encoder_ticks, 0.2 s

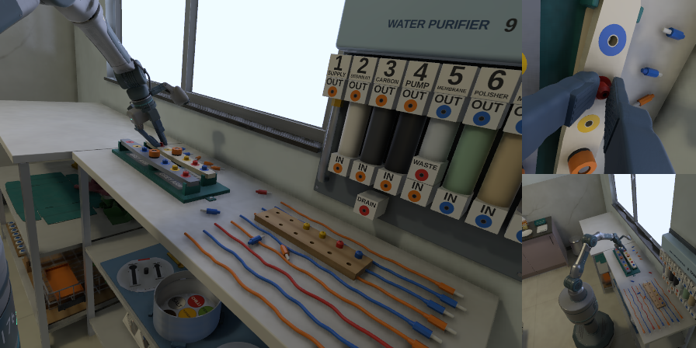R joints -55 47 77 -28 37 148, 518 569 905, 44 12 -89, 85 25 45, 12. Torso joints 134. Base. Camera 292 -493 1197, 50 80 -33, 87 -48 15
1424,2585,2926,1728,2473,3735,12,134,0,0,2048

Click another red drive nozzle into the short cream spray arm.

1424,2583,2930,1726,2468,3736,8,134,0,0,2048
